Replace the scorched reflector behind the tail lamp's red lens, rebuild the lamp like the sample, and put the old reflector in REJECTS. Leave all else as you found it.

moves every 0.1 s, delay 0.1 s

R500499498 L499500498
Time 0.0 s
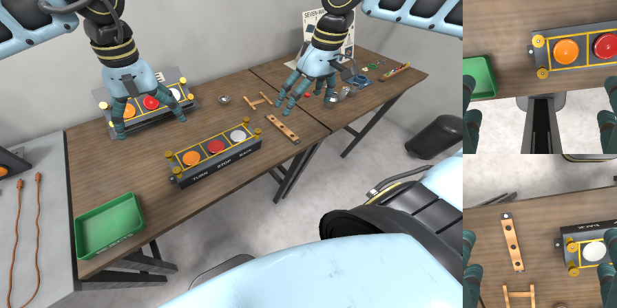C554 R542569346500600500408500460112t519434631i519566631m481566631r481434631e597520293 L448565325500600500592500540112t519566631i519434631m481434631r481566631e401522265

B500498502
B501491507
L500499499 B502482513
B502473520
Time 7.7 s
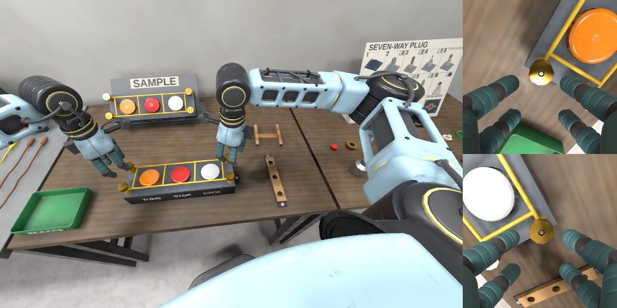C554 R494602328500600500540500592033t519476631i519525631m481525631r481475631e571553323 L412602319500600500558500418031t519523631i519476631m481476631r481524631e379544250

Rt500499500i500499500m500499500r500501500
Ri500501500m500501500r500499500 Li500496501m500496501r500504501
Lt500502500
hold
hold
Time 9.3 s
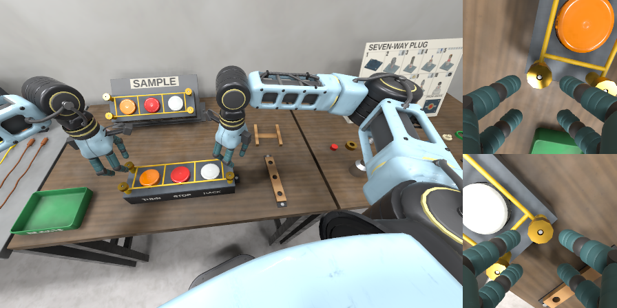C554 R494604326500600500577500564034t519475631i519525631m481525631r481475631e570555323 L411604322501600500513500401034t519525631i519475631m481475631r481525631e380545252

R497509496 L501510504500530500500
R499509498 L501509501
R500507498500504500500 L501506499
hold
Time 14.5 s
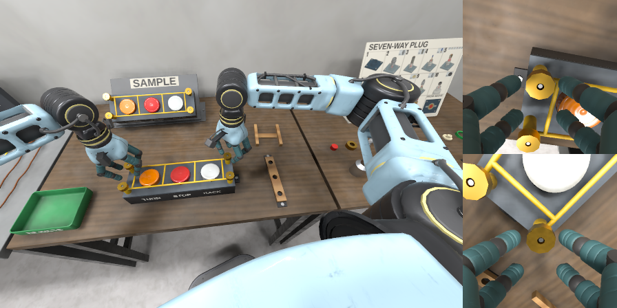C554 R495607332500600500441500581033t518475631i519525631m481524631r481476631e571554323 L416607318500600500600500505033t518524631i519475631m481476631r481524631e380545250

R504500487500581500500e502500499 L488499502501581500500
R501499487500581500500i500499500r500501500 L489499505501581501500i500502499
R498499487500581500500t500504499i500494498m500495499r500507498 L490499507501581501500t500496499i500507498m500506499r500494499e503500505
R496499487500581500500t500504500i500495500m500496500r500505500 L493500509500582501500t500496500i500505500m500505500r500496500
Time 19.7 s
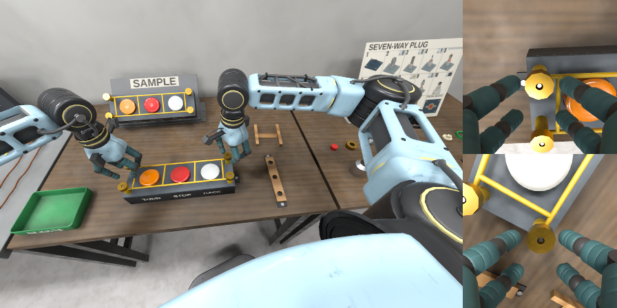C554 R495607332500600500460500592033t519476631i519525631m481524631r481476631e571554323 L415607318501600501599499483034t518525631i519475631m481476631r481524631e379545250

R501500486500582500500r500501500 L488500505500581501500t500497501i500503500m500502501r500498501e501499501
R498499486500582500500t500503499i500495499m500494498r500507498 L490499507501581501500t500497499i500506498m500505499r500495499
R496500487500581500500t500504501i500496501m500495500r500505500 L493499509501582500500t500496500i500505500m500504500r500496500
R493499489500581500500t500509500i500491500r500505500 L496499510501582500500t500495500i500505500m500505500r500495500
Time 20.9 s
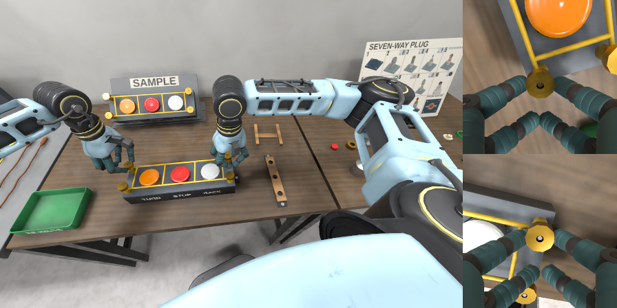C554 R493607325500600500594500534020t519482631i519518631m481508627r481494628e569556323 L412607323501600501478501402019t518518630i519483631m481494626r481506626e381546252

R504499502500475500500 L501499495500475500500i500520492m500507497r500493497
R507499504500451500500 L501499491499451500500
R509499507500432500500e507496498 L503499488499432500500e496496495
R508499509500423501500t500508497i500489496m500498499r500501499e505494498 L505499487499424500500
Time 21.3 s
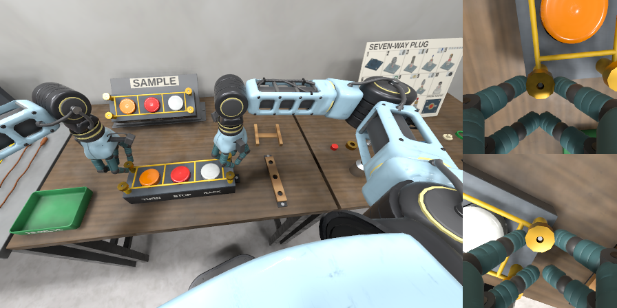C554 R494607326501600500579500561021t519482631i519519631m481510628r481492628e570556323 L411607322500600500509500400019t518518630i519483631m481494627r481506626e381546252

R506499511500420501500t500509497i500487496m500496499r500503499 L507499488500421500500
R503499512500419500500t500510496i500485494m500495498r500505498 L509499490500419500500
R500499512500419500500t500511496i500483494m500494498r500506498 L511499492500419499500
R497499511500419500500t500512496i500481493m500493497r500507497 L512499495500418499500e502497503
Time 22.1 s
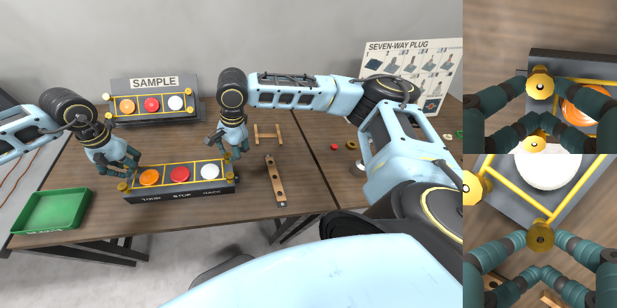C554 R494607334500600500417500556019t518483631i519518631m481507627r481495627e569554323 L418607318500600500592500539019t518518630i519482631m481494627r481506627e380545251

R487499501500419500500e485498505 L510499508500419500500
R487499498500419500500e488498504 L507499510500418500500
R487499495500418500500e488499504 L505499511500418499500
R488499492500418500500e487497504 L502499512500418500500
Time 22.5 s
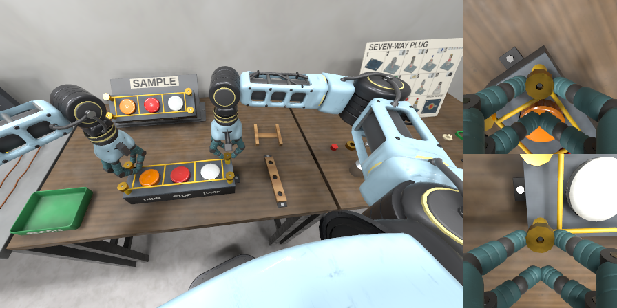C554 R490608334500600500404500471019t518483631i519518631m481507627r481495627e565554325 L420607321500600500526500596019t518517630i519482631m481494627r481506627e383544254

R490499490500418500500 L499499511500419500500
R492499488500418500500 L496499511500419500500e507497508
R495499486500418500500 L494499510500419500500
R497499486500427500500t500509497i500485495m500495498r500505498 L493499508500427500500t501491497i500516494m500506498r500494498
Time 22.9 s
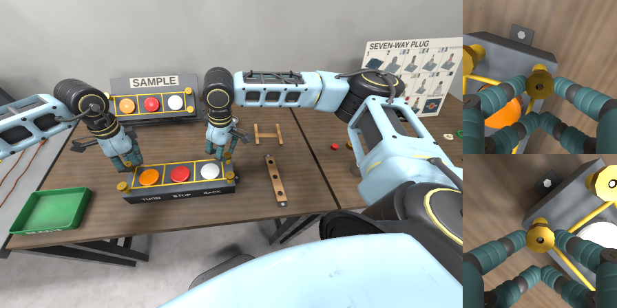C554 R487607331500600500464500407019t518483631i519518631m481507627r481495627e563553325 L420607325500600500441500581019t518517630i519482631m481494627r481506627e385543257

R500499493500468500500t500503499i500495498m500498499r500502499 L497499502500468500500t500497499i500505498m500502499r500498499
R502499501500517500500t500499500i500501500m500501500r500499500 L502499497500516500500t500501500i500499500m500499500r500501500
R504499507500554500500t500497500i500504500m500503500r500497500e500499500 L506499492501554500500t500503500i500497500m500497500r500503500
R505499509500572500500t500496500i500505500m500505500r500495500 L507499489501572500500t500505500i500495500m500495500r500505500e497501497
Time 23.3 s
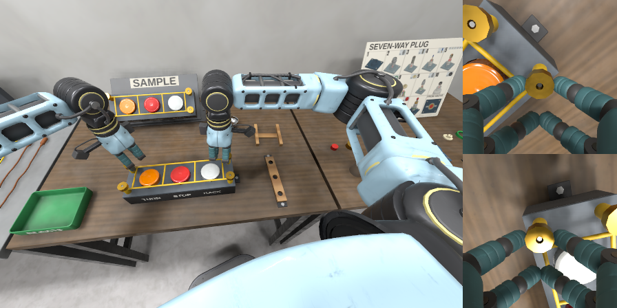C554 R487607331500600500471500404024t518480631i519520631m481508627r481493627e563553326 L420606325501600500435500576024t518520630i519480631m481492627r481507627e385543257

R507499509500578500500t500494500i500507500m500511502r500487502 L505499487501579500500t500507500i500495500m500489502r500512502
R509499508500580500500i500503500m500512503r500486503 L503499487501580500500t500505501m500487503r500513503
R511500505500581500500t500498500m500511503r500488503 L500500486500581500500t500501501i500498500m500489503r500511503
R513500503500581500500m500507502 L497500487500581501500m500492502r500508502
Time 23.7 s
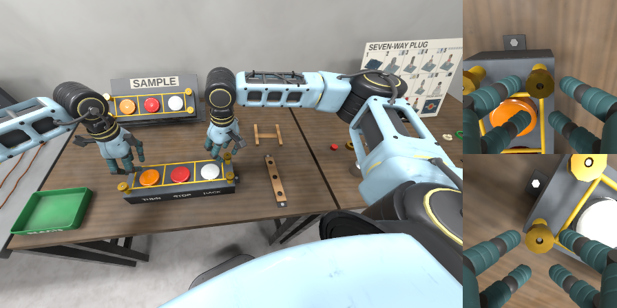C554 R489607334500600500408500460034t518475631i519525631m481520630r481480630e565553325 L421607321501600500516500599034t518526631i519475631m481480630r481519629e383544255

R513500500500581500500m500504501r500496501 L494500488501581501500
R513500497500581500500m500503501 L492500489501581500500m500497501r500503501
R512499494500582500500e510501496 L490499491500582500500e495501492
R510499492500582500500r500499500e509499497 L489499494500582500500e495501493
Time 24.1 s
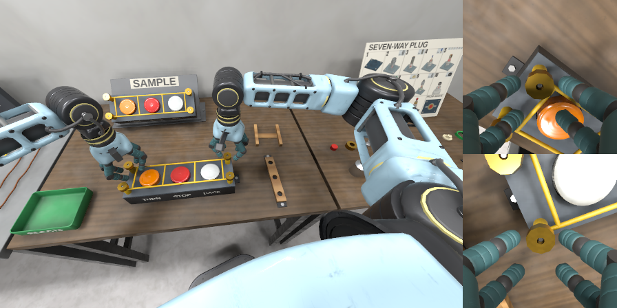C554 R493607334500600500407500537034t518475631i519525631m481524631r481477631e568554324 L419607318500600500581499558033t518524631i519475631m481476631r481524631e381545252

R509499490500582500500 L488499497500582500500e497499495
R507500488500581500500 L488500500501581500500
R504500487500581500500 L488500502501581500500
R501500486500581500500m500499500e500500500 L488500505501581500500t500499500i500502500m500501500r500499500
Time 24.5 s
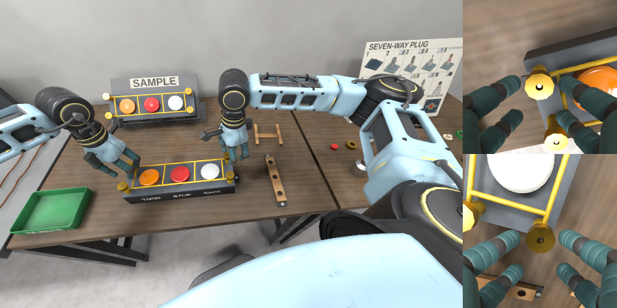C554 R495607331500600500482500598034t518475631i519525631m481524631r481476631e571554323 L414607318501600500592500462033t518524631i519475631m481476631r481524631e379545250

R498499486500581500500t500504499i500494499m500493498r500505499 L490499507501581501500t500495498i500507498m500507498r500493498
R496499487500581500500t500504500i500495500m500495500r500504500 L493499509501581501500t500495500i500505500m500505500r500495500
R493499489500582500500t500510500m500495500 L496499510501582501500t500495500i500505500m500504500
R492500491500578500500t500503501i500499501m500497501r500503501 L498500511500578500500i500504501m500503501r500497501e507499510
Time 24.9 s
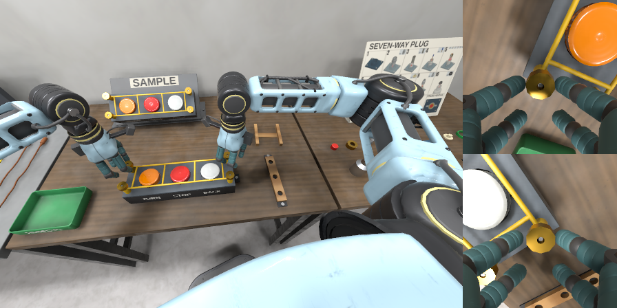C554 R494606327500600500566500575025t518480631i519521631m481519631r481479630e571554323 L412606321500600501528500404024t518520631i519480631m481480631r481520631e380546251

R494500493500557500500t500504500i500501500m500496500r500504500 L499500508500557500500t501500500i500504500m500504500r500496500e505499507
Rt500499500m500496500r500504500 Lt500501500i500500499m500504500r500496500
Rt500502500i500498500m500499500r500501500 Lt500496499i500506498m500504499r500496499
R500500499500505500500t500506498i500492498m500494498r500505498 Lt500491497i500513495m500510496r500490496
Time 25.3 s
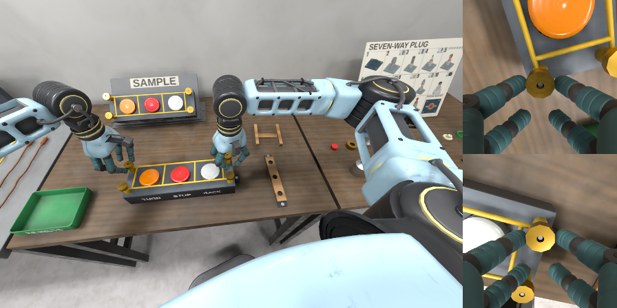C554 R493607325500600500593500536025t518481631i519521631m481516631r481483631e569555324 L411607323501600500480500402023t519520631i519481631m481484631r481516631e381546253

Rt500510497i500486496m500489496r500510496 Lt500486495i500520492m500516493r500484493
Ri500487495m500489495r500511496 L501499499i500520492
Rt500510497i500486496m500492497r500509497 Lt500487496i500521492m500510496r500490496
R501499500500496500500i500486495m500495498 L501499499500496500500m500507497r500493497
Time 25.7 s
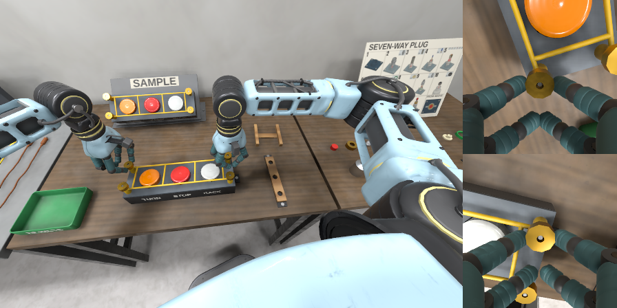C554 R493607325500600500594500534020t518482631i519519631m481506627r481492627e569555324 L411607323501600500479500402019t519518630i519482631m481494627r481506627e381546253

R504499502500475500500t500511496 L501499495500476500500
R507499504500451500500i500485495 L501499491500452500500
R509499507500432500500t501512496i500483494m500495498r500505498 L503499488500433500500
R508499510500423501500t501513495i500481493m500493497r500507497e508497497 L505499488500423500500
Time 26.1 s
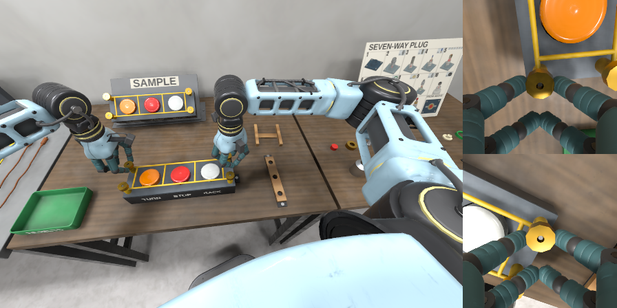C554 R494607326501600500573500569020t518483631i519519631m481506627r481493627e570555323 L411607321500600500519500402019t518517631i519482631m481494627r481506627e380546251

R506499512500420501500i500480492m500492496r500508496e506496498 L507499489499420500500
R503499513500418501500e501495500 L509499490499419499500
R500499513500418500500 L511499493500419499500e500499500
R496499512500418500500 L513499495500419500500e501497501
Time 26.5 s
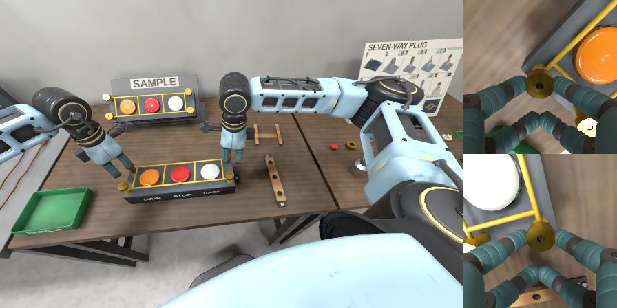C554 R496607330501600500493500600020t519483631i519519631m481505627r481493627e571554323 L414607318500600500588500452019t518517631i519482631m481494627r481506627e379546250

R493499511500418501500 L513499498500418500500e503495504
R491499509500418501500 L513499500500418500500e505496507
R489499506500418501500 L512499503500418499500e506498509
R487499504500418500500 L511499506500419499500e507499510
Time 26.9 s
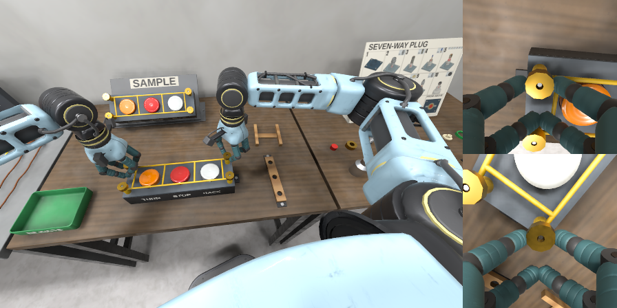C554 R494607334500600500418500557020t519483631i519519631m481505627r481493627e569553323 L418607318500600500592500539019t518517631i519482631m481494627r481506627e380544251

R486499500500417500500 L509499508500419499500e508497511
R486499497500417500500 L507499510500419500500
R487499494500417500500 L504499511500418500500
R488499492500418500500 L502499512500418500500
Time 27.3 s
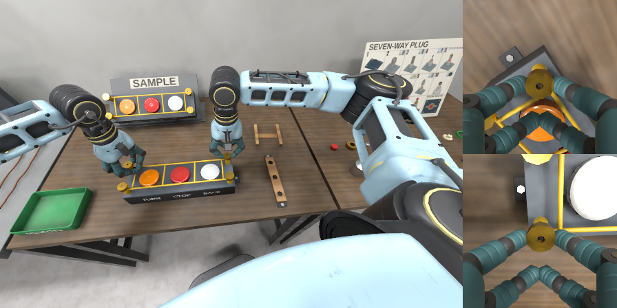C554 R490607334500600500404500471020t519483631i519519631m481505627r481493627e565553325 L421607321500600500527500596019t518517631i519482631m481494627r481506627e383544254

R490499489500418500500 L499499512500418500500
R492499487500418500500 L496499511500419500500
R495499485499418500500 L493499509500419500500
R498499486499426500500t500510496i500485494m500495497r500506497e497498501 L492499507500427500500t500491497i500516494m500505498r500495498
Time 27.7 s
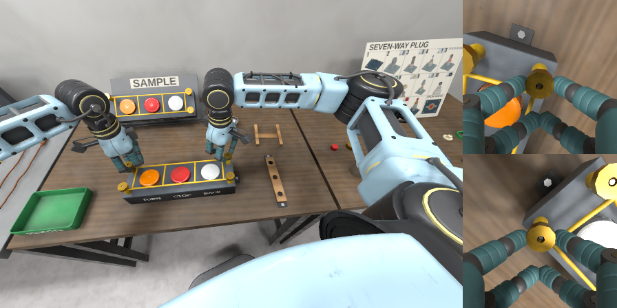C554 R487607332500600500463500407020t519483631i519519631m481505627r481493627e563554325 L420607325500600500441500581019t518517631i519482631m481494627r481506627e385544257

R500499492500467500500t500503499i500495498m500498499r500502499e497496501 L497499502500468500500t500497499i500506498m500502499r500498499
R502499500500515500500t500499500i500501500m500501500r500499500 L502499497500516500500t500501500i500499500m500499500r500501500e501499501
R504499506500553500500t500497500i500504500m500503500r500497500 L506499492501554500500t500503500i500497500m500497500r500503500
R506499509500572500500t500496500i500506500m500505500r500495500 L507499489501572500500t500505500i500495500m500495500r500505500
